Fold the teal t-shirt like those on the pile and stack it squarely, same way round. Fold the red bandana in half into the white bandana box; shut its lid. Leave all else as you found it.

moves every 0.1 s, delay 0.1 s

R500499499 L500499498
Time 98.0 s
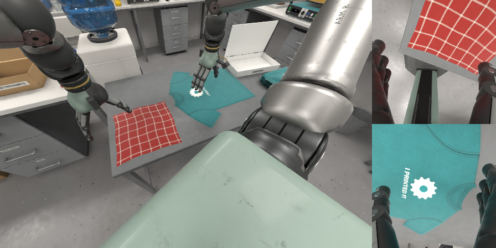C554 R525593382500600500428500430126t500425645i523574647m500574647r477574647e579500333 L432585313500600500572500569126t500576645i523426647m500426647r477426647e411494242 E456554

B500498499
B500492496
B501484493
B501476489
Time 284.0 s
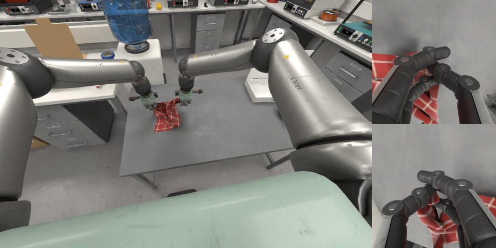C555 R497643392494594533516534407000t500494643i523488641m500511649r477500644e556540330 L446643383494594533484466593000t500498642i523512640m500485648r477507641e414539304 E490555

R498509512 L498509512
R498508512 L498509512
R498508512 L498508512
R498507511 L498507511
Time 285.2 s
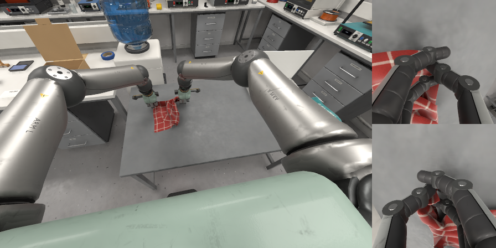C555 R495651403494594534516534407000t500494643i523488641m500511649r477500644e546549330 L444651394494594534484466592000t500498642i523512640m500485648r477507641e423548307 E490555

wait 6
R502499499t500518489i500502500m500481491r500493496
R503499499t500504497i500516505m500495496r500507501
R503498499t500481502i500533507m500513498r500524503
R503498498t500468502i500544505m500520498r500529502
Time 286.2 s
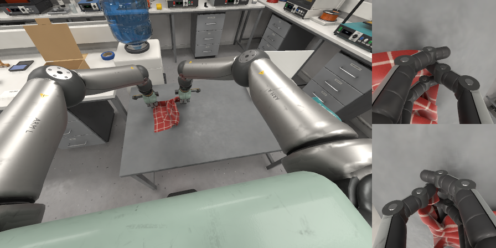C555 R496651403494594534516534407003t500492643i523502645m500512647r477508646e547549330 L444651394494594534484466592000t500498642i523512640m500485648r477507641e423548307 E490555

R502497498t500467502m500527499r500524501
R502496498t500478501m500518500r500519500
R502495498t500490500i500510500
R502496498i500505500m500503500
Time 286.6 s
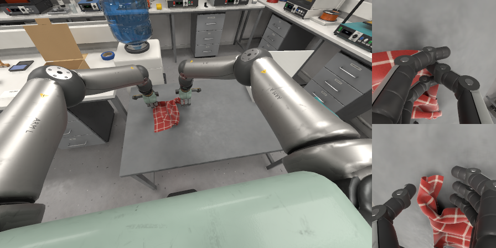C555 R496649403494594534516535407057t500462645i523535647m500537647r477535647e548548330 L444651394494594534484466592000t500498642i523512640m500485648r477507641e423548307 E490555

R501496498
R501495497
R501491496499501500500 L500499498500501499500
R501487495498502500500 L500499498500501498500
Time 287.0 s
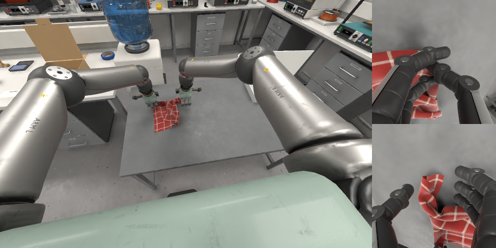C555 R497647402494594534515534407059t500461645i523537647m500537647r477537647e549547330 L444651394495594534484466593000t500498642i523512640m500485648r477507641e423548307 E490555

R500483494497503501500 L499498498500500497500
R500480493497505501500 L500498498500500497500
R500479492496506501500 L500498498500501496500
R500479492496507501500 L500498498501501495500
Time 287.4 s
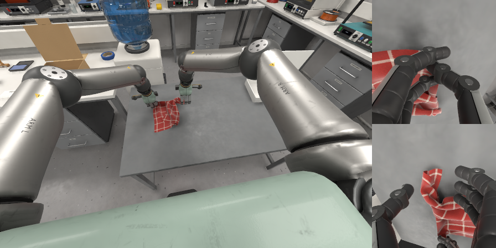C555 R497639400495595529508530405059t500461645i523537647m500537647r477537647e550542330 L444651394500594534483467593000t500498642i523512640m500485648r477507641e420548306 E490555

R501482492496507501500 L498499498501501495500
R500485491496507502500 L499499498500501495500
R500489490497508502500 L500498498500501495500
R500494490497508501500 L500498498500501496500
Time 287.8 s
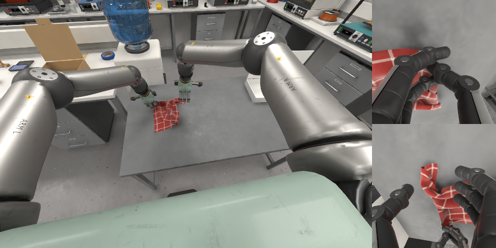C555 R497633396496597525497525403059t500461645i523537647m500537647r477537647e551539330 L444650394507594534482467593000t500498642i523512640m500485648r477507641e415549305 E490555

R499498490498507501500 L500499498500501497500
R498499490498507502500 L500499499500500497500
R498499489498508502500 L500499499500500497500
R497500489498509501500 L500498498500501496500
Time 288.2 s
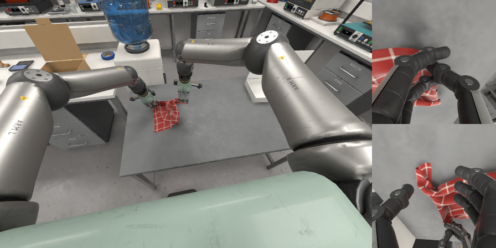C555 R496633392496597522485521403059t500461645i523537647m500537647r477537647e552539330 L444650394512593534481468593000t500498642i523512640m500485648r477507641e413549304 E490555

R496500488498509501500 L500498498501501496500
R494499488498509502500 L499499498501500497500
R494500487499509502500 L500499498500500497500
R494500487499510502500 L500499498500501497500
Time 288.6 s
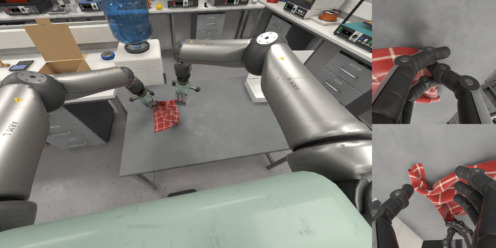C555 R494633388497598520472518406059t500461645i523537647m500537647r477537647e552540330 L444650394517592535480469593000t500498642i523512640m500485648r477507641e410550303 E490555

R493500487498510502500 L500499498500501497500
R492501486498510501500 L500499498500501497500
R491501485498511501500 L500499499500500497500
R491501485498511502500 L500499499500500497500
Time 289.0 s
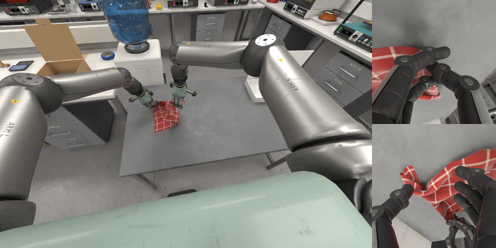C555 R490634382498598518457515411059t500461645i523537647m500537647r477537647e550541330 L444650393521591534480470593000t500498642i523512640m500485648r477507641e408551302 E490555

R490501485499512502500 L500498499500500497500
R490501485499512502500e490501499 L500498498500501497500
R489502484498512502500e488497498 L500499498500501497500
R488502484498512502500e488497498
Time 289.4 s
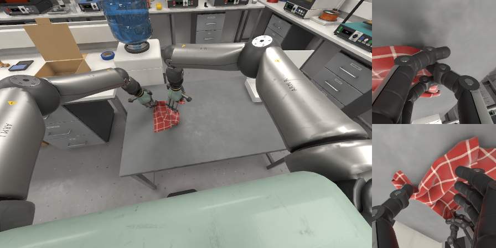C555 R485633376498599515441511420059t500461645i523537647m500537647r477537647e548540329 L444649393526590534479471593000t500498642i523512640m500485648r477507641e406551301 E490555

R487502484499513501500 L500498499500500498500
R487503483499514502500e488503499 L500498499500500497500
R487504482498514502500e486500498 L500499498500501497500
R487504483498513502500 L500499498501501497500
